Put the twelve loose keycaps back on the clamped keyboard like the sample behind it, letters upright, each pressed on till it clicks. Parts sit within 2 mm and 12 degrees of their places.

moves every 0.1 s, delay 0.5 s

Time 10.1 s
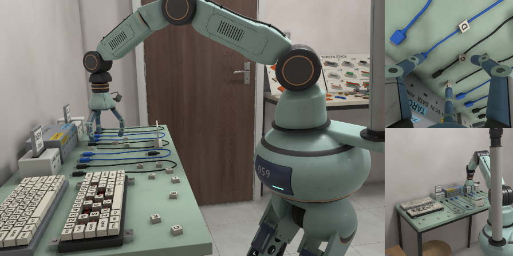C513 R423572526500600501552501415096t500440647i547527647m454527647e496470498

R495498491500496500500t500512490i491495495m509495495
R496498492500496500500t500512488i492495499m508495499
R496499493500496500500t500511492i496497500m505497500
R496500493500496500500t500509495i496498500m504498500
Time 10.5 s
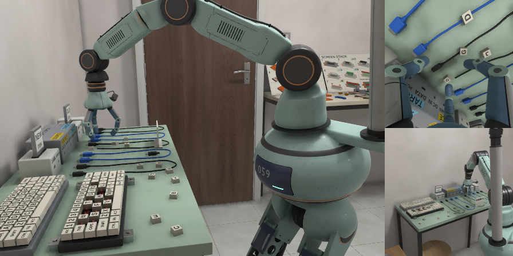C513 R421570523500600501557501418069t500450647i533519641m466519641e495471496

R496502492500497500500t500507498
R496502492500497500500t500507499
R496503493500496500500t500499499i497498499m502498499
R496503493500496500500t500502498i492495496m507495496
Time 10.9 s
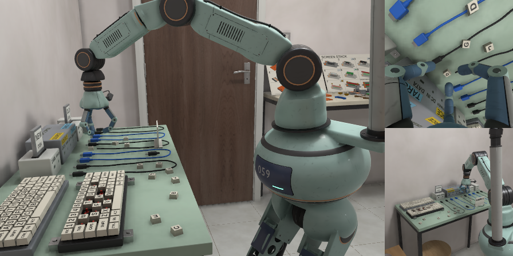C513 R419570519500600501562501422042t500465637i522513633m478513633e494471495

R497504494t500502499i497498498m503498498
R498504496500498500500t500507498i494497496m506497496
R498504497t500502501i505503502m496503502
R498504497500499500500t500500502i505503503
